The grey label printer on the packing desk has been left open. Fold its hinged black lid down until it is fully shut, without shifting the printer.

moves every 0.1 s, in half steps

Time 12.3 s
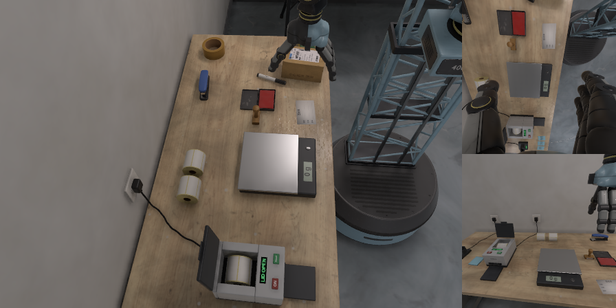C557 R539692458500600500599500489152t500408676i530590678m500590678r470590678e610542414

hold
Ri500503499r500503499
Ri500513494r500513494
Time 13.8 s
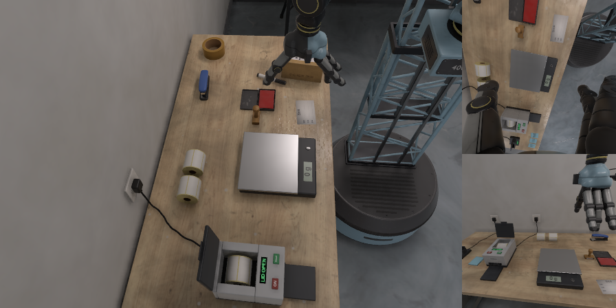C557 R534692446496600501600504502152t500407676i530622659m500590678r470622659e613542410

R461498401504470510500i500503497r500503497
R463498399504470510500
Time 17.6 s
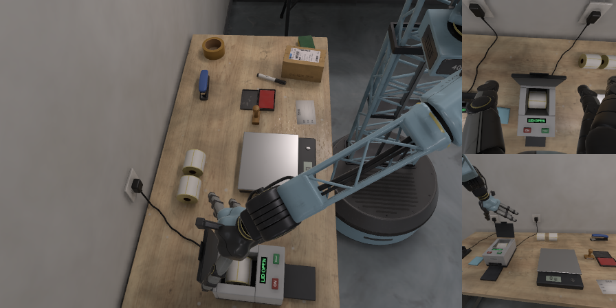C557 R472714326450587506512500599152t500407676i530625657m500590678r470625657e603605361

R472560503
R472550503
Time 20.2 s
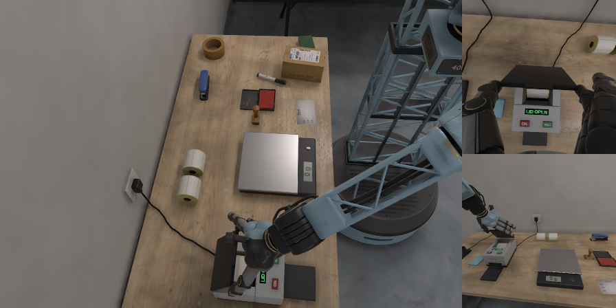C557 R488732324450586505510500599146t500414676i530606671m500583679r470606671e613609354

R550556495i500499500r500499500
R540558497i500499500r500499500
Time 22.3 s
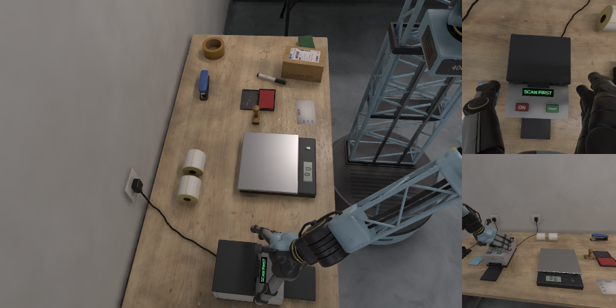C557 R503745322450586505511500599152t500410676i530601673m500588678r470601673e622612350

R540396495t500498500i500518488r500518488
R538396497i500515489r500515489
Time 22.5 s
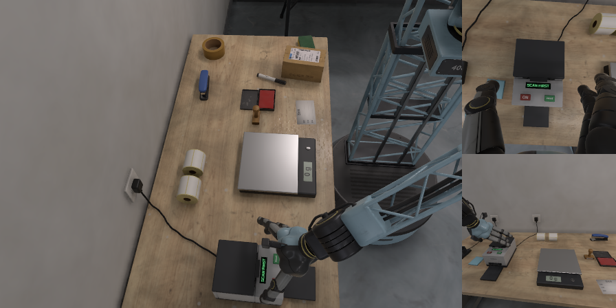C557 R507734322450586505510500599152t500408676i530612667m500590678r470612667e628603351

R536400499i500511492r500511492
R530418497i500507495r500507495
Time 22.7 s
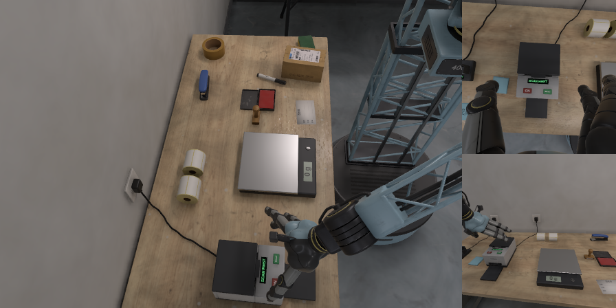C557 R511723322450586505510500599152t500407676i530621660m500591678r470621660e633595353

R522438497
R510468498i500501499r500501499
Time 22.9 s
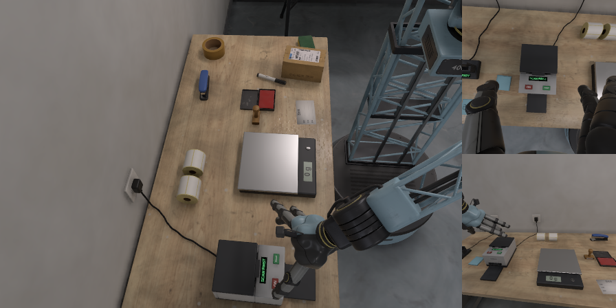C557 R514716321450586505510500599152t500408676i530624658m500591678r470624658e637591354

hold
hold
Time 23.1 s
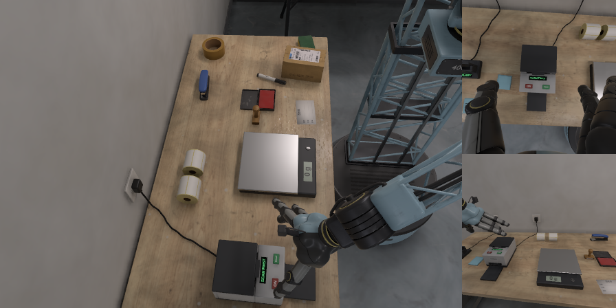C557 R514715321450587505511500599152t500408676i530624658m500591678r470624658e638590354

hold
hold
hold
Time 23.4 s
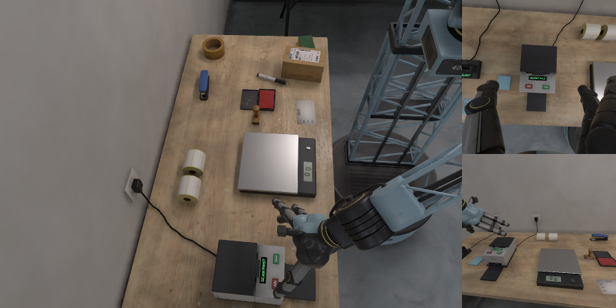C557 R514715321450587506511500599152t500408676i530624657m500591678r470624657e638590354

hold
R500500498
hold
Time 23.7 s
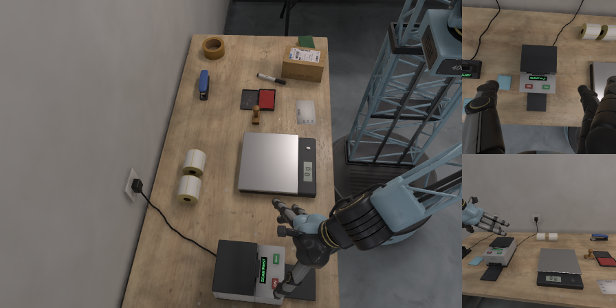C557 R514715321450587506511500599152t500408676i530624657m500591678r470624657e638590354

hold
hold
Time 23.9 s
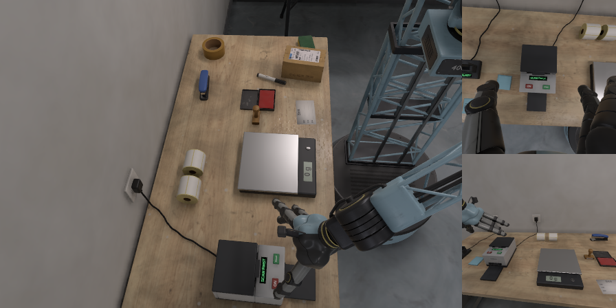C557 R514715321450587506511500599152t500408676i530624657m500591678r470624657e638590354

hold
hold
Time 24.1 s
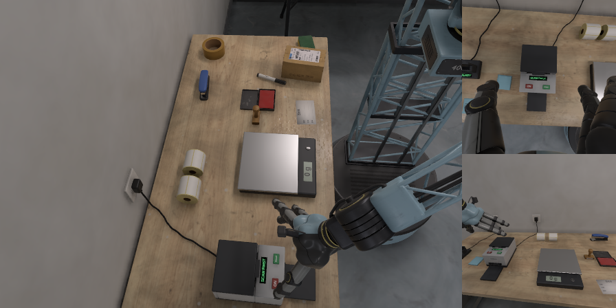C557 R514715321450587506511500599152t500408676i530624657m500591678r470624657e638590354

hold
hold
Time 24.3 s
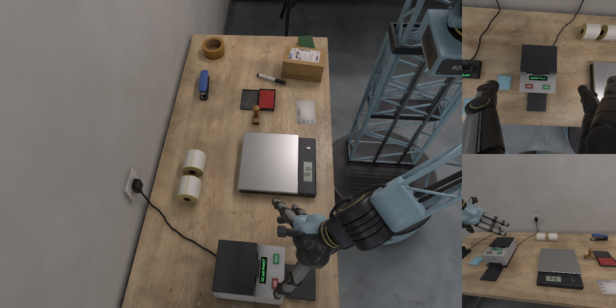C557 R514715321450587506511500599152t500408676i530624657m500591678r470624657e638590354

hold
hold
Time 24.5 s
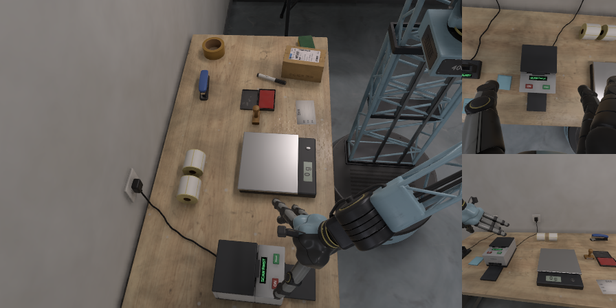C557 R514715321450587506511500599152t500408676i530624657m500591678r470624657e638590354

done
